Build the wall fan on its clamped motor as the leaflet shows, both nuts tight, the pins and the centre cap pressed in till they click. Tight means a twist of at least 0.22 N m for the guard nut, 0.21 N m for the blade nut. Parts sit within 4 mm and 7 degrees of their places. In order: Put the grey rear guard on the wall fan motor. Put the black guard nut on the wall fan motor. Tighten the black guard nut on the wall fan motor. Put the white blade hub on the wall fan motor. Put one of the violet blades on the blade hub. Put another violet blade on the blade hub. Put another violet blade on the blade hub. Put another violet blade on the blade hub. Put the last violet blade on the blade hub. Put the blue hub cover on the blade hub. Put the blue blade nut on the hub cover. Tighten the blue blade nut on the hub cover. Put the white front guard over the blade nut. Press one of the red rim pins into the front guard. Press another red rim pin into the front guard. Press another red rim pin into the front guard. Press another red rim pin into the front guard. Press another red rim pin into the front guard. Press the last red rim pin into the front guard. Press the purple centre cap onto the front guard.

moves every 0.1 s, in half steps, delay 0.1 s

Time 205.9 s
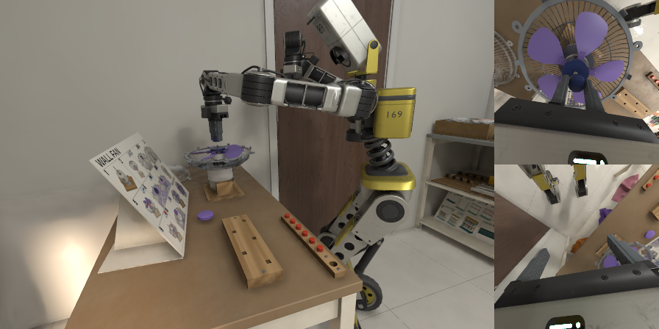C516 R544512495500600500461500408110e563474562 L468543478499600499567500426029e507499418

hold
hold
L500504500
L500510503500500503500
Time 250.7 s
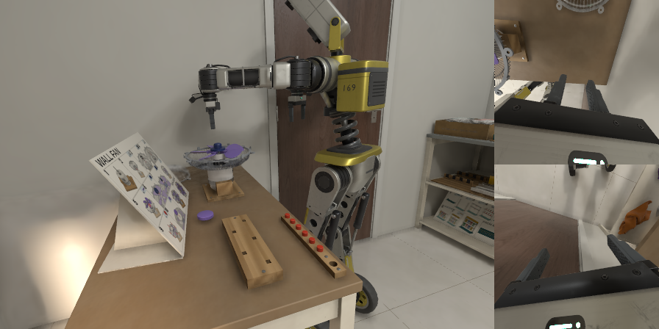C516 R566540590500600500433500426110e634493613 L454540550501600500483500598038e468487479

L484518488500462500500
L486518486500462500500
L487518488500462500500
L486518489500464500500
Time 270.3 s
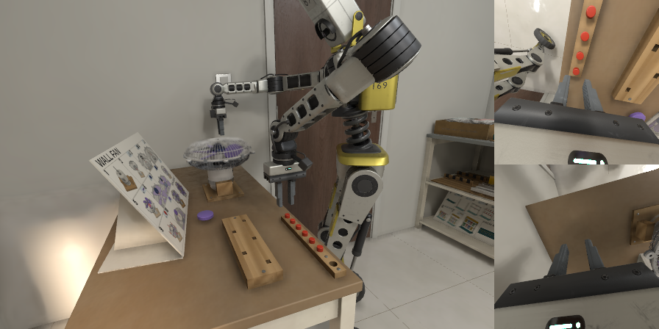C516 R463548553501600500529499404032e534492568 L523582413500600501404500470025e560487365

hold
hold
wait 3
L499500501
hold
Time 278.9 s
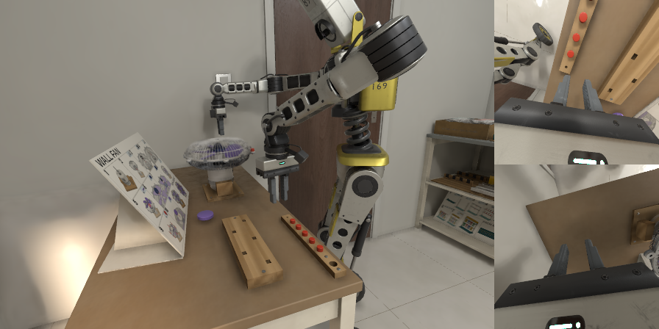C516 R463548553500600500529500404032e534493568 L519577409501600500408501460025e562487365

L538540478500516500500e514494500
L518522490500508500500
hold
L500500500
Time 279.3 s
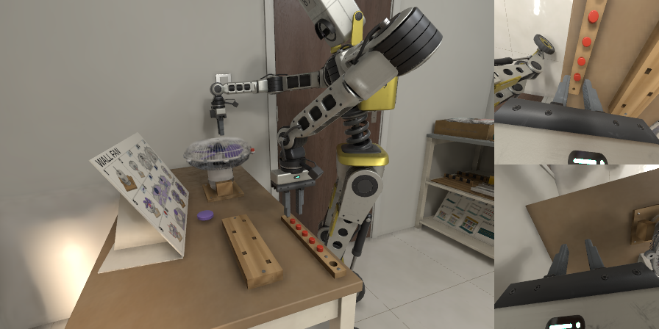C516 R463548553501600500530500404032e534493568 L527584404500600500404500471025e568485365

hold
hold
hold
L497514500
L497530500
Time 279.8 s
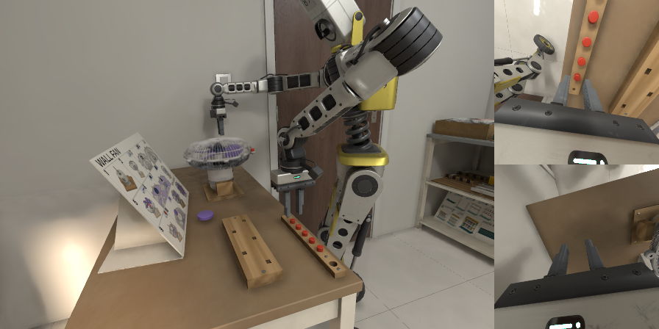C516 R463548553501600500530500404032e534492568 L527584404500600500404500470025e567485365

L499530499
L499520499
L501510501
hold
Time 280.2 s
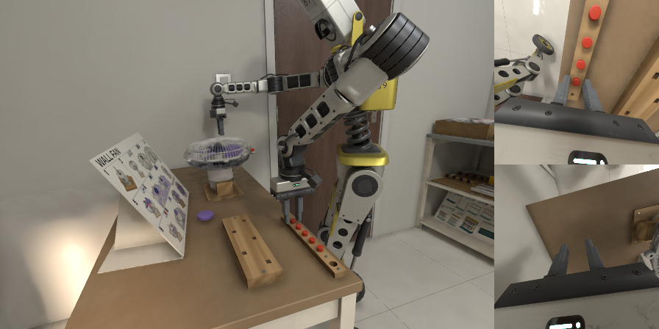C516 R463548553501600500530500404032e534492568 L526590404500600500405500470025e562487365

L500500500
L500500500500500500475
hold
hold
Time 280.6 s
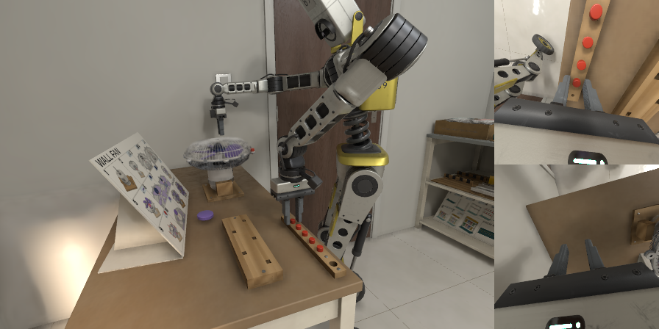C516 R463548553501600500530500404032e534492568 L526590404500600500405500470018e562487365

hold
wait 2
L500474500
L494448503
L476436519
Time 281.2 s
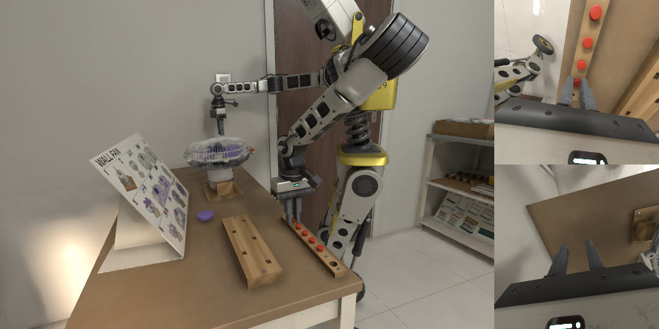C516 R463548553501600500530500404032e534492568 L526586404500600500405500470013e566485365

L460436536
L446440548
L438444554
L436446555
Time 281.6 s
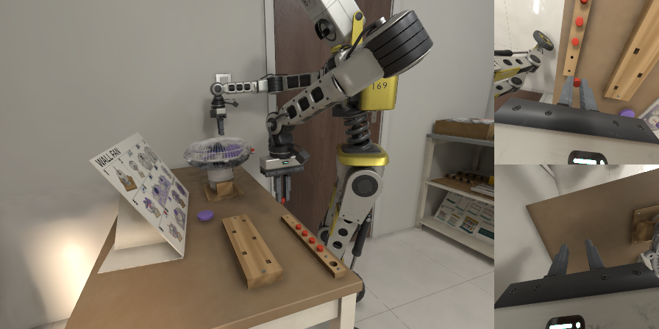C516 R463548553501600500530500404032e534492568 L518574411500600500405500470013e563486365

L436446555
L438446554
L438446554
L436446555
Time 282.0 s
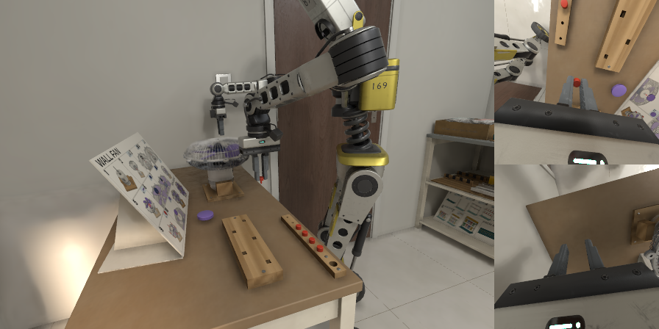C516 R463548553501600500530500404032e534492568 L503560425500600500405500470013e544490370

Re499500501 L436448555e426496537
L439448555
L438446554
L438450554
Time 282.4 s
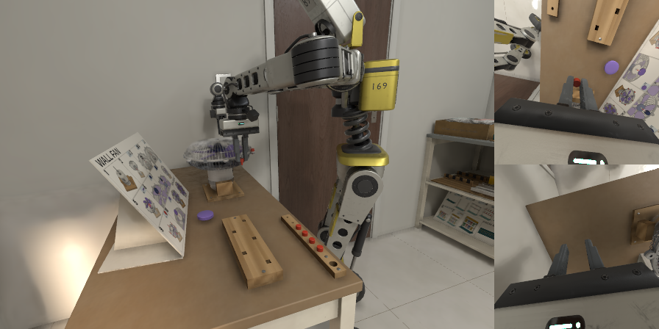C516 R463548553500600500530500404032e534493568 L490550436500600500405500470013e531489377

L440458551
L461492535
L482524516
L494526503
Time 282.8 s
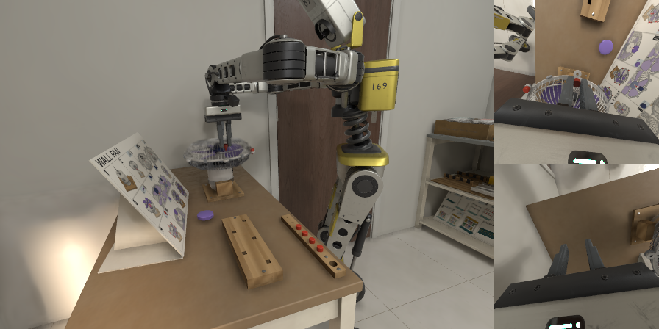C516 R463548553501600500530500404032e534492568 L479542446501600500405500470013e519487387

hold
hold
hold
L501512499
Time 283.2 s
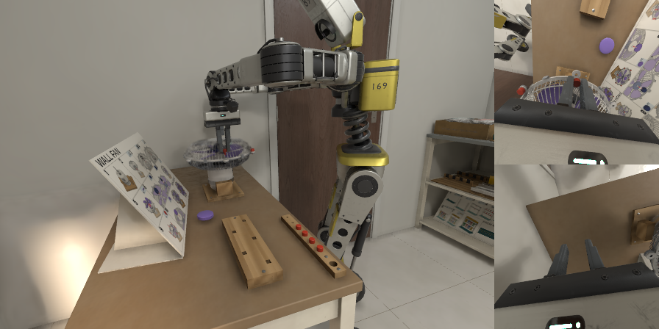C516 R463548553501600500530500404032e534492568 L478545447500600500405500470013e518488387

L504524498
L503526500
L500524500
L500522500
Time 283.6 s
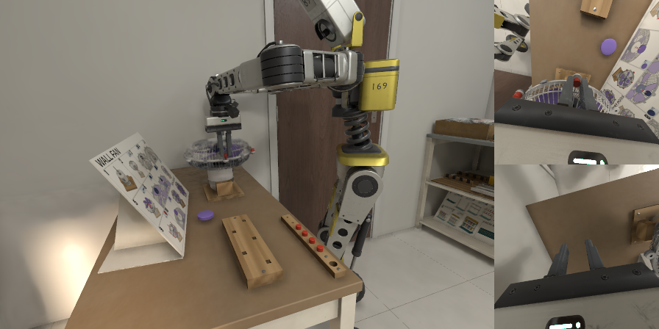C516 R463548553501600500530500404032e534492568 L478550447500600500405500470013e518490387

L503524500
L503520500
hold
L503504500
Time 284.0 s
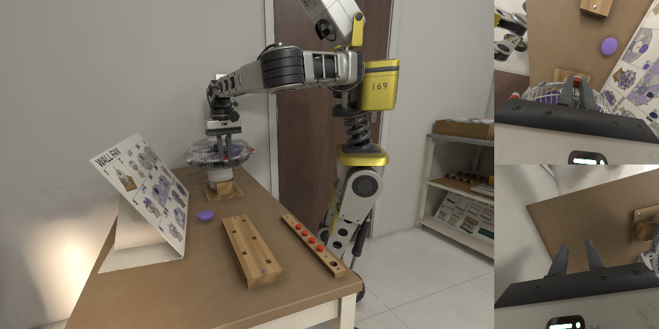C516 R463548553500600500530500404032e534492568 L478552447499600500405499470013e518491387

L503500500
L503498500
hold
hold
L503498500500500500512
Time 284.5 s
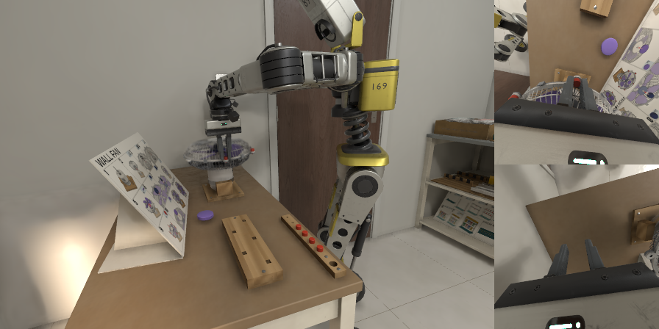C516 R463548553501600500530500404032e534493568 L478552447500600500405500470013e518491387

hold
L501498499
hold
hold
